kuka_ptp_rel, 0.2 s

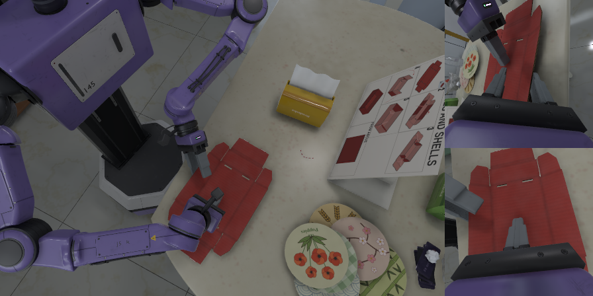R joints 54 40 114 90 75 75 -78, 521 -66 21, -3 64 -77, 100 5 0, 0. L joints 77 35 68 127 -13 69 3, 434 -27 38, 66 -46 -59, -68 -4 -73, 51. Torso joints 668. Base. Camera 641 -220 814, -23 35 -91, 82 57 1

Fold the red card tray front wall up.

R: GRIP(0.2)
L: PTP_REL {A1 1.90, A2 1.04, A3 1.39, A4 -0.26, A5 7.93, A6 -3.83, A7 -1.34}
L: GRIP(50.5)
